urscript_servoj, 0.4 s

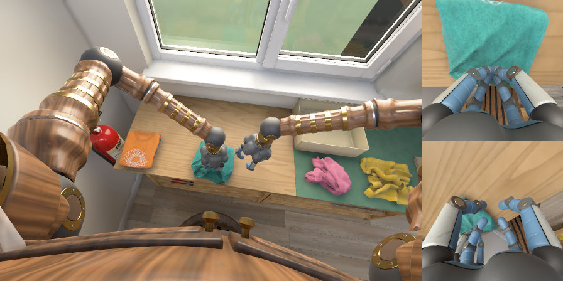R joints 40 81 -130 117 60 -54 -90, 481 -118 939, 0 11 -99, -100 0 0, 43, tips 0 -32 179, 31 0 179, 0 31 179, -31 0 179. L joints 24 77 -133 113 56 -58 -122, 442 49 891, 0 0 -100, 70 -71 1, 2, tips 0 10 179, 8 -1 180, 0 -11 180, -12 -2 181. Torso joints 564. Base. Camera 102 9 1790, 46 7 -88, 15 -99 0
servoj([0.6917, 1.4089, -2.2758, 2.0506, 1.0392, -0.9495, -1.5766]) # right
rq_move(199) # right
set_thumb([0.000, -0.032, 0.179]) # right
set_index([0.031, 0.000, 0.179]) # right
set_middle([0.000, 0.031, 0.179]) # right
set_ring([-0.031, 0.000, 0.179]) # right
servoj([0.4227, 1.3362, -2.3238, 1.9698, 0.9718, -1.0193, -2.1209]) # left
rq_move(253) # left
set_thumb([0.000, 0.010, 0.179]) # left
set_index([0.008, -0.001, 0.180]) # left
set_middle([0.000, -0.011, 0.180]) # left
set_ring([-0.012, -0.002, 0.181]) # left
set_torso([0.564])
set_base([0.000, 0.000, 0.0000])

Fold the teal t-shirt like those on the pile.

set_index([0.032, 0.000, 0.179]) # right
servoj([0.4349, 1.4091, -2.2738, 2.0078, 1.0571, -1.0351, -2.1592]) # left
rq_move(255) # left
set_thumb([0.000, -0.017, 0.160]) # left
set_index([-0.030, 0.000, 0.148]) # left
set_middle([0.000, 0.029, 0.149]) # left
set_ring([0.029, 0.000, 0.149]) # left
